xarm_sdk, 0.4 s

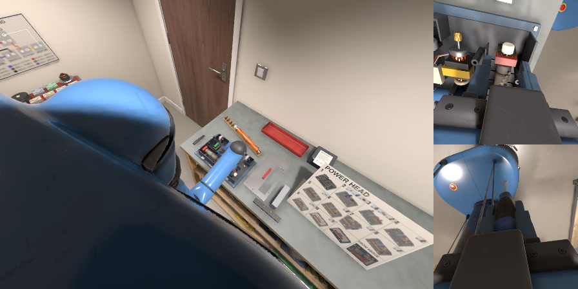R 139 -220 797, 0 0 -100, -9 -100 0, 30. L 420 241 910, 0 0 -100, -100 -1 0, 44. Base. Head 44 56. Camera 81 49 1728, 40 39 -83, 69 -72 0
right.set_servo_cartesian([138.9, -219.9, 797.5, -179.9, -0.2, -5.0])
right.set_gripper_position(269)
left.set_servo_cartesian([419.7, 241.4, 910.2, -179.8, 0.2, -89.5])
left.set_gripper_position(397)
base.move(0.0, 0.0, 0.0)
head.move(43.9, 56.1)

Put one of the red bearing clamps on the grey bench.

right.set_servo_cartesian([139.2, -219.6, 797.8, -179.9, -0.1, -5.0])
right.set_gripper_position(1)
left.set_servo_cartesian([419.7, 241.4, 887.1, -179.8, -0.1, -89.6])
base.move(0.1, -0.1, 0.0)
